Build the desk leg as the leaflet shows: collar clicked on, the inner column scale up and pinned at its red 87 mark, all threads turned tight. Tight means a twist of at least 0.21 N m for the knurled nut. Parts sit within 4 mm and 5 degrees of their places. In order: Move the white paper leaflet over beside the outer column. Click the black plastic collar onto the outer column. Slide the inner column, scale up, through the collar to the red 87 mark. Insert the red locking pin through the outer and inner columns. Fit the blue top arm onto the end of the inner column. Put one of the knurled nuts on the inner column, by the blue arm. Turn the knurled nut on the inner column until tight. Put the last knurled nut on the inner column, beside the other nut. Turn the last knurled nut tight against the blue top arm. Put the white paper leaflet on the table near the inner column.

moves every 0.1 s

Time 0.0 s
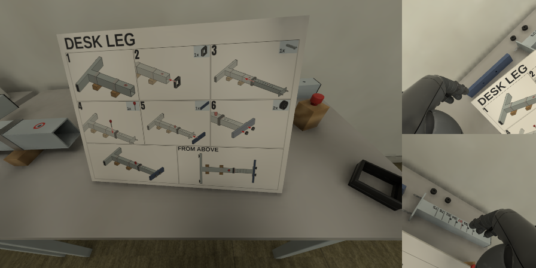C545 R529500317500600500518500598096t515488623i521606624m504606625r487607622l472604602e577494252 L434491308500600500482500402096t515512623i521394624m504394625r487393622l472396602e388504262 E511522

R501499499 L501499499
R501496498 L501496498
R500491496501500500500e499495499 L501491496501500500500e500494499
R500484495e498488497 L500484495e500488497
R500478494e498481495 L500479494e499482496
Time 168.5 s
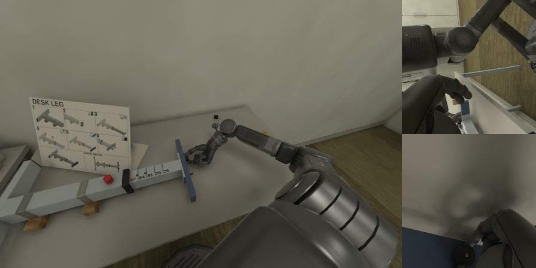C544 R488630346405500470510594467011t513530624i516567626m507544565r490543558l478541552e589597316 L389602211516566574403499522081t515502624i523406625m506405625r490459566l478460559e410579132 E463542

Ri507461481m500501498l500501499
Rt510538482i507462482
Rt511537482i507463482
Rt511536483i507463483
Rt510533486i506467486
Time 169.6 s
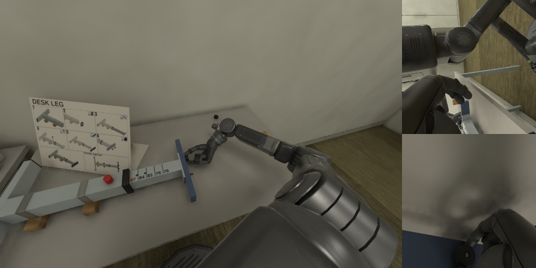C544 R488630346405500470512592463015t513528625i515570626m507545563r490543556l478542551e588597317 L389602211516566574403499522081t515502624i523406625m506405625r490459566l478460559e410579132 E463542

Rt502489499i500509499m500499505r500498503l501498503
Rt502486499i500513499m500498507r500499503l500499503
Rt502488500i500510500m500498507r500498507l500499504
Ri500504500m499500506
Rm499500504r500500503
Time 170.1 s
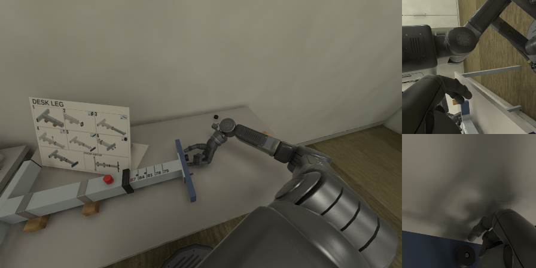C544 R488630346405500470512592463036t515512624i515583626m507543571r490541563l478540556e588597317 L389602211516566574403499522081t515502624i523406625m506405625r490459566l478460559e410579132 E463542

Ri500499500m500500503r500500502l500500502
Rr500500502
hold
R500500501l501500501
R501500501
R507500503
R516500506l500499501
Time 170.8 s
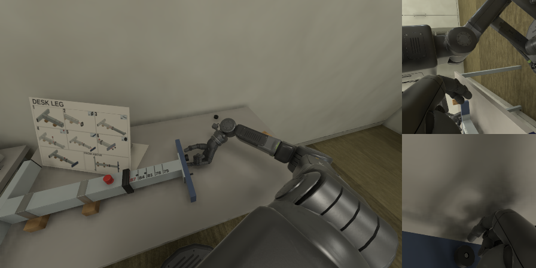C544 R489630346405500470512592463036t515512624i515582625m507543574r490541565l478540558e589596317 L389602211516566574403499522081t515502624i523406625m506405625r490459566l478460559e410579132 E463542

R525497512503498498500
R531493518507495495500
R530488524510492492500l501500501
R525484529512490490500
R518481532513489489500
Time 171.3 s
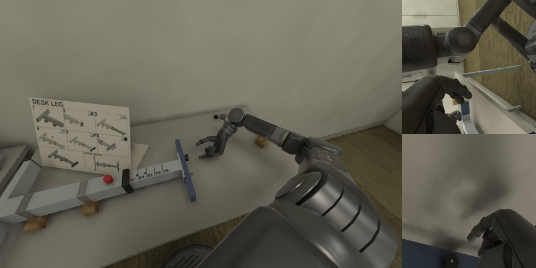C544 R502627355408513462524594476036t515512624i515582625m507543574r490541566l479539559e592588320 L389602211516566574403499522081t515502624i523406625m506405625r490459566l478460559e410579132 E463542

R514480532513489489500
R512480532513490489500
R511482531513490490500
R510485530513490490500
R510487529513489490500
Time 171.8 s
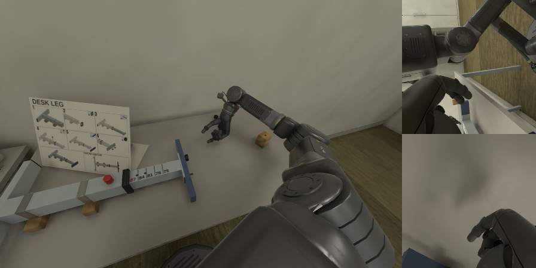C544 R509619368420536453541591500036t515512624i515582625m507543574r490541566l479539560e584583329 L389602211516566574403499522081t515502624i523406625m506405625r490459566l478460559e410579132 E463542

R510489528514489489500
R511492527513489489500
R513496526513490489500
R515499525513490490500
R515503524514489490500
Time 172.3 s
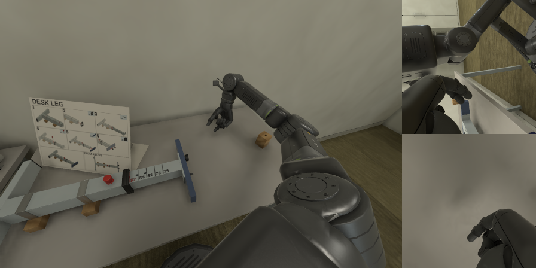C544 R517617383439562451555578531036t515512624i515582625m507543574r490541566l479539560e577579335 L389602211516566574403499522081t515502624i523406625m506405625r490459566l478460559e410579132 E463542

R516505525514489490500
R516507525514489490500
R517508525514489490500
R516509526514489490500
R516510528514490491500
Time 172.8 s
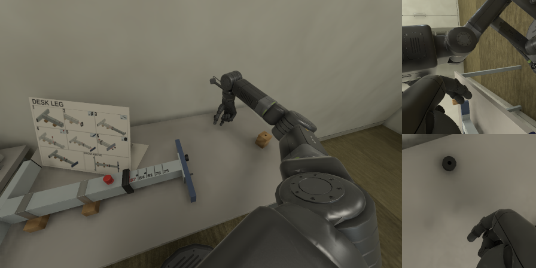C544 R526621395461582458558557558036t515512624i515582625m507543574r490541566l479539560e575577336 L389602211516566574403499522081t515502624i523406625m506405625r490459566l478460559e410579132 E463542

R513510530514490491500
R511508533514489491500
R505504538515489491500
R500501542515489491500
R494499545515490492500
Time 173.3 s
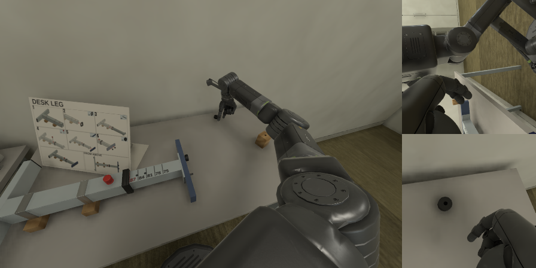C544 R532624413481595474551532580036t515512624i515582625m507543574r490541566l479539560e569577339 L389602211516566574403499522081t515502624i523406625m506405625r490459566l478460559e410579132 E463542

R490498546515490492500
R487502542515490492500
R487508536514491492500
R490514524512493493500
R494516513509495495500
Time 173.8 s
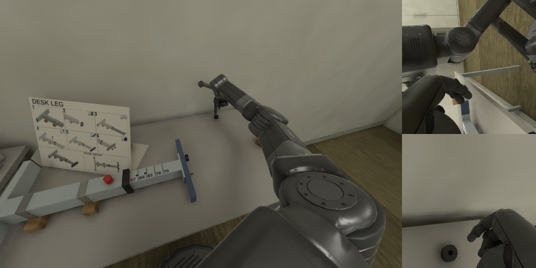C545 R528627433498600494540506591036t515512624i515582625m507543574r490541566l479539560e556578342 L389602211516566574403499522081t515502624i523406625m506405625r490459566l478460559e411579132 E463542

R498512505505497498500
R500506502502499499500
hold
hold
R500500500
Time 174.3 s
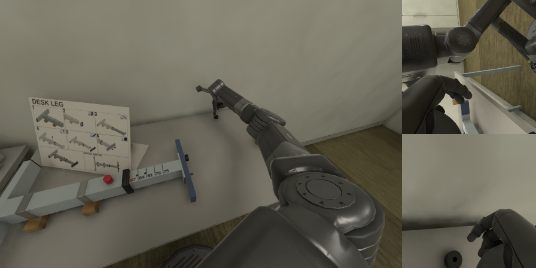C545 R527631434500600499538501593036t515512624i515582625m507543574r490541566l479539560e555579342 L389602211516566574403499522081t515502624i523406625m506405625r490459566l478460559e410579132 E463542

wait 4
R500499499
hold
hold
hold
R501506501t500504500i500496500
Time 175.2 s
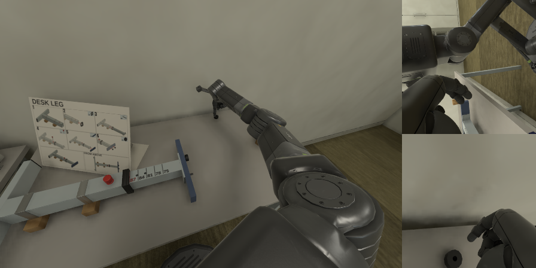C545 R527631434500600499538501593036t515512624i515582626m507543574r490541566l479539560e556579342 L389602211516566574403499522081t515502624i523406625m506405625r490459566l478460559e410579132 E463542

R501513502501499500500t500505500i500495500
R501520502i500495500
R501521502t500499500i500499500
R501518502t501511498i501488498m500500499r500500499l500500499
R501513502t500501500i500498500m500501500r500499500l500499500e496501500
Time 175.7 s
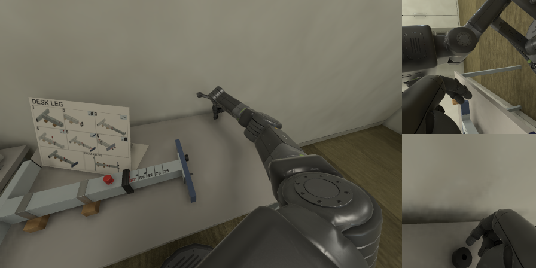C545 R528640435500600499537500593022t515520624i516571625m507543574r490541565l479539559e554582341 L389602211516566574403499522081t515502624i523406625m506405625r490459566l478460559e410579132 E463542

R501508501t500509499i500491499
Rt499497501i499505501m500500501r500500501l500500501
hold
hold
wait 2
Rt500507500i500494500
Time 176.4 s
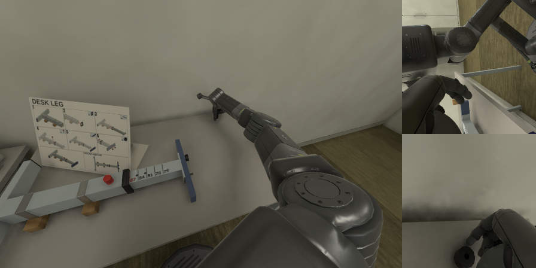C545 R528641435500600500537500593026t515518625i515575626m507543574r490540566l479539560e553582341 L389602211516566574403499522081t515502624i523406625m506405625r490459566l478460559e410579132 E463542

hold
Ri500494500
Rt500505500i500494500
Rt500505500i500494500
Rt500502500i500496500
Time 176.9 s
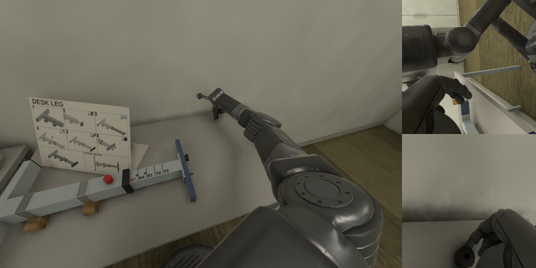C545 R528641435500600500537500593015t515526625i515568626m507543574r490540566l479539560e553582341 L389602211516566574403499522081t515502624i523406625m506405625r490459566l478460559e410579132 E463542

Rt501504499i501495499m500500499r500500499l500500499
Rt501509497i501491497m500500497r500500497l500500497
Rt501513496i502488496l501500497
Rm500500497r500500497
R500494500i502488497m500500497r500500497l501501497
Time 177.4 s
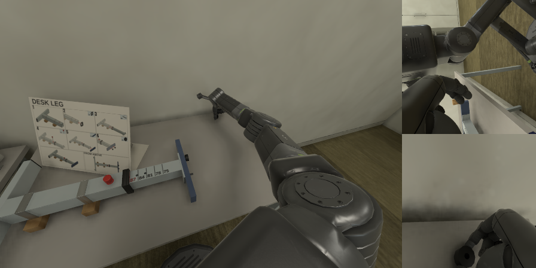C545 R528641435500600500537500593013t515527624i515566625m507543572r490540564l479539557e553582341 L389602211516566574403499522081t515502624i523406625m506405625r490459566l478460559e410579132 E463542

R500484500m500500497
R497471498498501502500m500500497r500500497l500500498
R493462495495502505500m500500497r500500497l500500498
R486462489490504508500
R479468483487505510500m500500497r500501497l500501498
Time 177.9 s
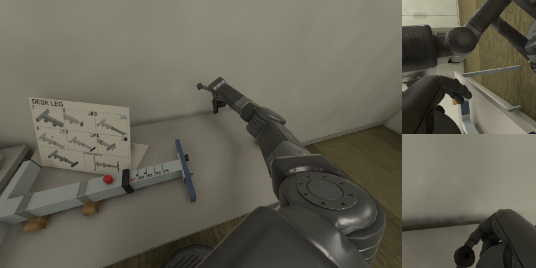C545 R525628433494600493540509591013t515527624i516567625m507544567r490540559l479540553e555577343 L389602211516566574403499522081t515502624i523406625m506405625r490459566l478460559e410579132 E463542

R474478478484505510500
R472486474483505510500
R473493471483506510500m500501498r500501499l500501499
R475497469484506509500
R478499467483506509500
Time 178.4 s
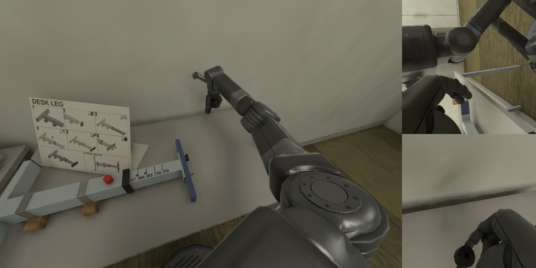C545 R511621419476592469544539581013t515528624i516567625m507544563r490542557l478541552e550575344 L389602211516566574403499522081t515502624i523406625m506405625r490459566l478460559e411579132 E463542

R482500466483507509500r499501499e503503498
R486502465484508510500
R492503464485508510500
R496503461485508510500
R500503460485509510500
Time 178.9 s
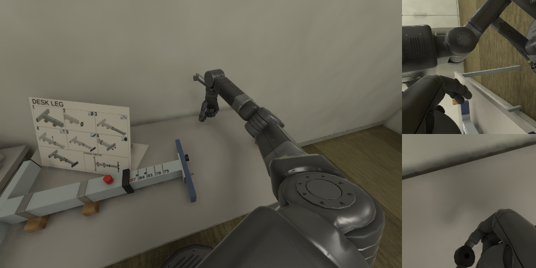C545 R504621400456575451544566561013t515528624i516567625m507545563r490542556l478542551e555580342 L389602211516566574403499522081t515502624i523406625m506405625r490459566l478460559e411579132 E463542

R504504458485510511500
R507504456486510512500
R510504454488510512500
R512504452489511513500
R514505451490511514500
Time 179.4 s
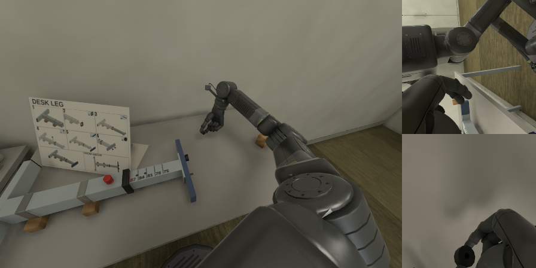C545 R506622378434553447538585537013t515528624i516567625m507545563r490542556l478542551e575588332 L389602211516566574403499522081t515502624i523406625m506405625r490459566l478460559e410579132 E463542

R514505451491511514500e558494465
R513504454493510513500e556482466
R510504460495508512500e547476470
R507504465496507511500e537480473
R504505467496506510500e528496470
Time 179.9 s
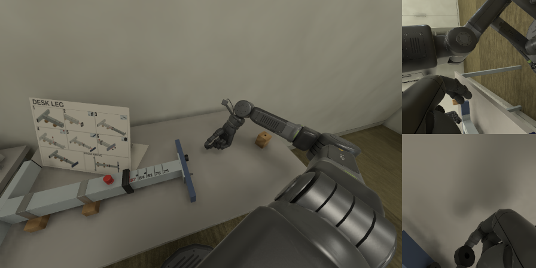C544 R510624357417531454523595523013t515528624i516567625m507545563r490542556l478542551e599582316 L389602211516566574403499522081t515502624i523406625m506405625r490459566l478460559e410579132 E463542

R503505467497506510500e521514464
R501506463497507512500e518526454
R500510458496508514500
R493513457495509515500
R486516459495508515500
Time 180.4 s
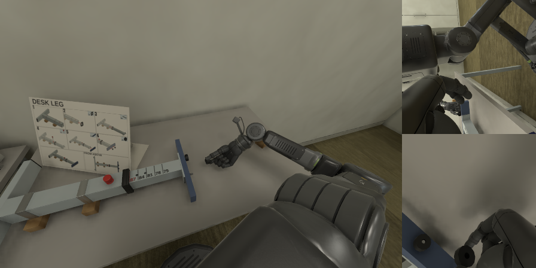C544 R510627337407510464505599515013t515528624i516567625m507545563r490542556l478542551e607593293 L389602211516566574403499522081t515502624i523406625m506405625r490459566l478460559e410579132 E463542

R481514471496506511500
R482512482498503506500
R487507493
R494504498
R498501500
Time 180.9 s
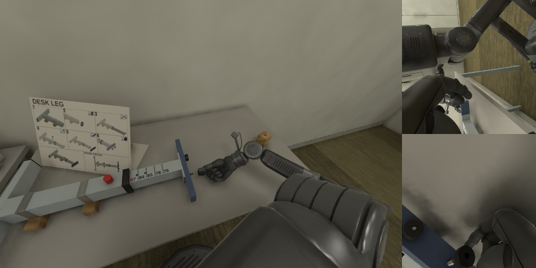C544 R503631329405499469495599512013t515528624i516567625m507545563r490542556l478542551e606601285 L389602212516566574403499522081t515502624i523406625m506405625r490459566l478460559e410579133 E463542

hold
hold
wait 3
R500500502
hold
R499500502
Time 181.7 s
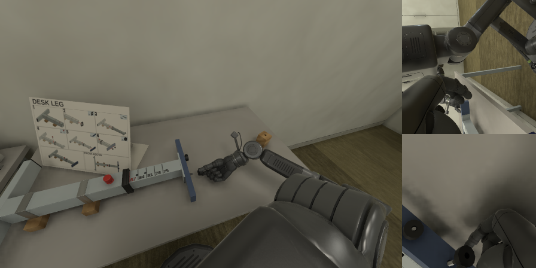C544 R503631329405499469495599512013t515528624i516567625m507545563r490542556l478542551e606601285 L389602212516566574403499522081t515502624i523406625m506405625r490459566l478460559e410579133 E463542

hold
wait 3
R498499500
R495499499
R494498499500499501500
R494498499
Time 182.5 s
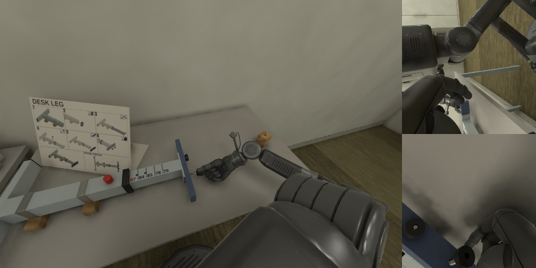C544 R501631328405499469495599512013t515528624i516567625m507545563r490542556l478542551e605601286 L389602212516566574403499522081t515502624i523406625m506405625r490459566l478460559e410579133 E463542

R494499499
R494499499
R494499499
R494499499
R494500499
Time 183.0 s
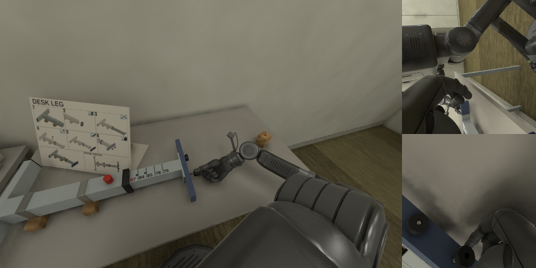C544 R498630328405498468494599512013t515528624i516567625m507545563r490542556l478542551e604602287 L389602212516566574403499522081t515502624i523406625m506405625r490459566l478460559e410579133 E463542

R495500499
R495500499
R495499499
R496499500
R496499500
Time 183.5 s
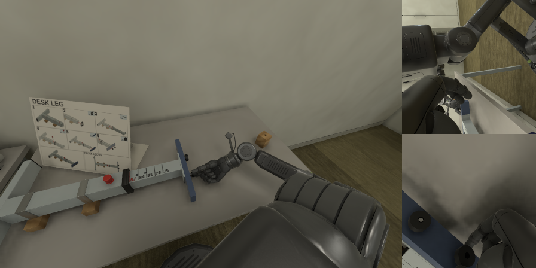C544 R496631327405498468494599512013t515528624i516567626m507545563r490542556l478542551e603603288 L389602212516566574403499522081t515502624i523406625m506405625r490459566l478460559e410579133 E463542

R496500500
R496500500
Rt501510498i501487496r500501500
R499499501
R500500501
Rt502511498i502487497
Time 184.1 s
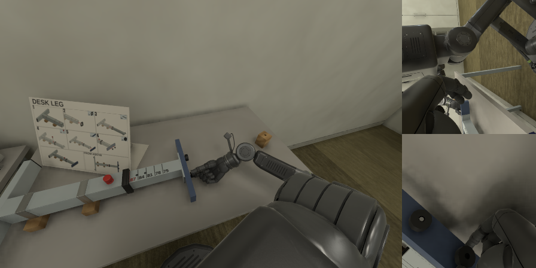C544 R495631326405498468494599512013t515527624i515567625m507545563r490543556l478542551e603603288 L389602212516566574403499522081t515502624i523406625m506405625r490459566l478460559e410579133 E463542

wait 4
R499499501t501505499i501495499m500500501r500500501l500500501
Rt500496500i500504500m500500502r500499502
Rt498495500i501505500m500500503r500499502l500499502
Rt493497500i506502500m500500503r500499502l501499502
Rt487502500i513498500r500500502
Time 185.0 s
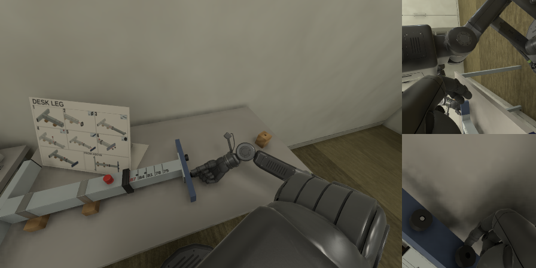C544 R495630326405498468494599512019t510523625i519571626m507544566r490542559l478541554e603603288 L389602212516566574403499522081t515502624i523406625m506405625r490459566l478460559e410579133 E463542

Rt484507500i515493500m500500502r500500502l501500502
Rt489509500i511492500
Rt497509500i503492499m500500502r500500501
Rt505510499i497491498r500500501l500500501
Rt509511499i494490498
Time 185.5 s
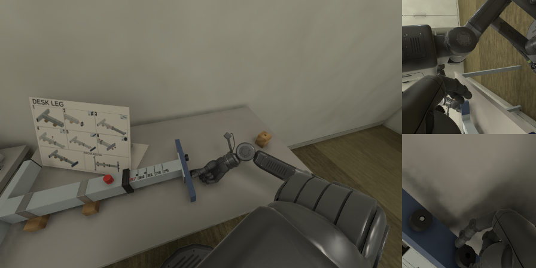C544 R495630326405498468494599512004t499534625i531561625m507544569r490542561l478541555e603603288 L389602212516566574403499522081t515502624i523406625m506405625r490459566l478460559e410579133 E463542

Rt509506500
Ri495493498
Rt509505499i494493497r500500501
Rt510505499i493494497m500500501
Rt511505498i492493497
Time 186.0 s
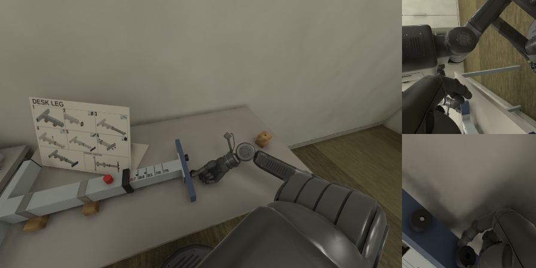C544 R495631326405498469494599512008t503531625i526564626m507544569r490542562l478541556e603603288 L389602212516566574403499522081t515502624i523406625m506405625r490459566l478460559e410579133 E463542

Rt512506498i493493497
Rt512507498i493492497
Rt511508497i495491497
Ri496490497
Rt503499500i497500500
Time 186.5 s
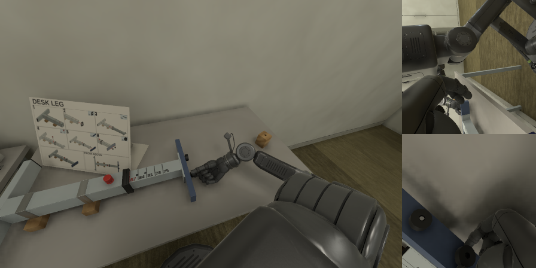C544 R495631326405498468494599512013t515528624i516567625m507544570r490542562l478541556e603603288 L389602212516566574403499522081t515502624i523406625m506405625r490459566l478460559e410579133 E463542

Rt501496500i499503500l500500501
Rt500495500i500504500
R500500501499500500500t496497500i504502500
Rt489501500i510499500
Rt485505500i515495500
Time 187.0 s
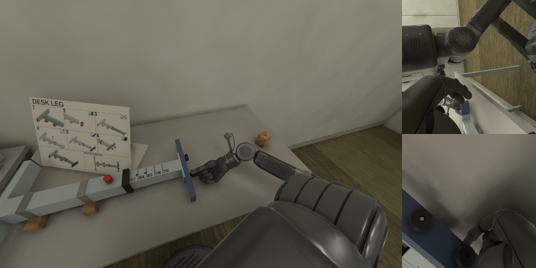C544 R495630326405498469494599511018t507524625i522570626m507544570r490542562l478541557e603603288 L389602212516566574403499522081t515502624i523406625m506405625r490459566l478460559e410579133 E463542

Rt486508500i514492500
Rt493509500i506492500
Rt502510500i499491499
Rt508511499i494489497
Rt509507500i494492498
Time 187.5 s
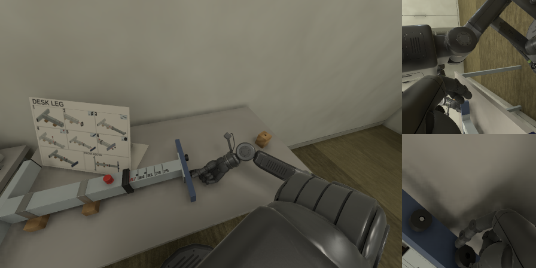C544 R495631326405498469494599511003t500535625i531561625m507544570r490542562l478541557e603603288 L389602212516566574403499522081t515502624i523406625m506405625r490459566l478460559e410579133 E463542

Rt509505500
Ri495493498
Rt510505499i494493497
Rt511505498i493493497
Rt511505498i492493497
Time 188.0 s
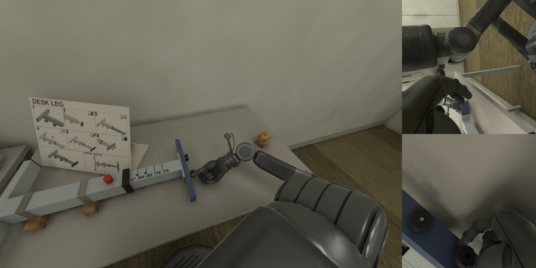C544 R495631326405498469494599512009t504530625i525565626m507544570r490542562l478541557e603603288 L389602212516566574403499522081t515502624i523406625m506405625r490459566l478460559e410579133 E463542

Rt512507498i493492497
Rt511508498i493491497
Rt510509497
Rt505499499i496500499
Rt502497500i498502500
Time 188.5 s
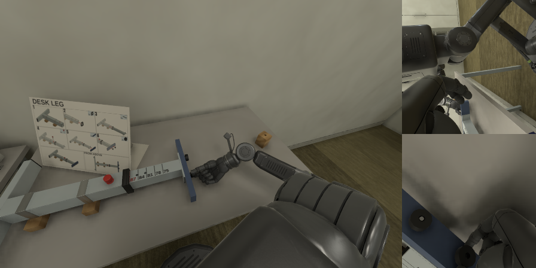C544 R495631326405498469494599512015t514527624i515568626m507544570r490542562l478541557e603603288 L389602212516566574403499522081t515502624i523406625m506405625r490459566l478460559e410579133 E463542

Rt501495500i500504500
Rt498496500i502503500
Rt492499500i508500500
Rt486504500i513496500
Rt485508500i515493500
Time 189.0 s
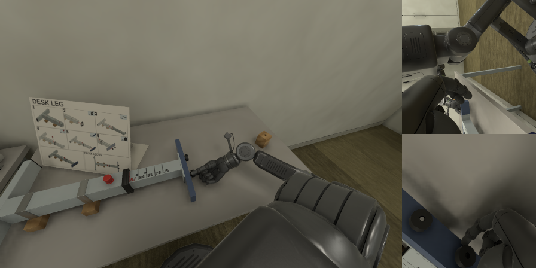C544 R495630326405498469494599512017t504525625i526569626m507544570r490542562l478541557e603603288 L389602212516566574403499522081t515502624i523406625m506405625r490459566l478460559e410579133 E463542

Rt490509500i509492500
Rt499509500i502491499
Rt506510499i496490498
Rt508510499i494490497
Rt508506500i494492498
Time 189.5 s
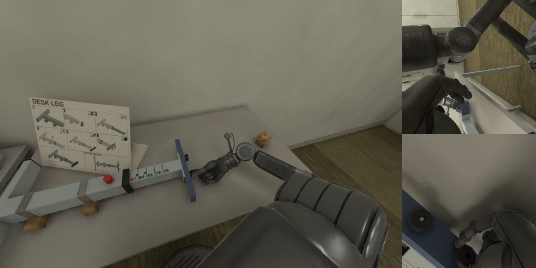C544 R495631326405498469494599511003t500534625i530561625m507544570r490542562l478541557e603603288 L389602212516566574403499522081t515502624i523406625m506405625r490459566l478460559e410579133 E463542

Rt508505500i494493498
Rt509505499
Rt511505499i494494497
Rt511505498i493494497
Rt512506498i492493497
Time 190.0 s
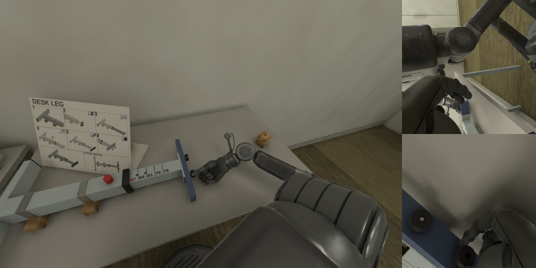C544 R495631326405498469494599512009t505530625i525565626m507544570r490542562l478541557e603603288 L389602212516566574403499522081t515502624i523406625m506405625r490459566l478460559e410579133 E463542

Rt511507497i493492497
Rt510509497i494491497
R500499501t508510497
Rt503499500i497500500
Rt501495500i499503500
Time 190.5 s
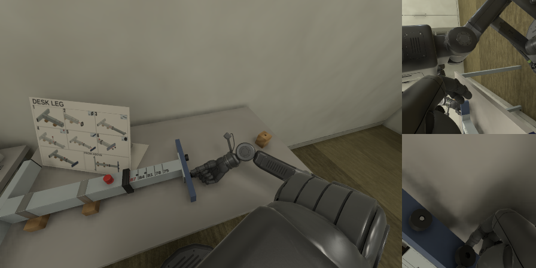C544 R495630326405498469494599512015t515527624i515569626m507544570r490542562l478541557e603603288 L389602212516566574403499522081t515502624i523406625m506405625r490459566l478460559e410579133 E463542

Rt500495500i501503500
Rt495497500i506502500
Rt488502500i512498500
Rt484506500i515494500
Rt486508500i512492500
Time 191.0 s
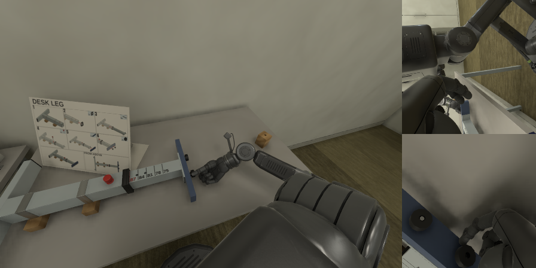C544 R495630326405498469494599511014t501527625i529567626m507544570r490542562l478541557e603603288 L389602212516566574403499522081t515502624i523406625m506405625r490459566l478460559e410579133 E463542

Rt495509500i504492499
Rt504510500i498491499
Rt509511499i494489497
Rt509506500i494492498
Rt508505500
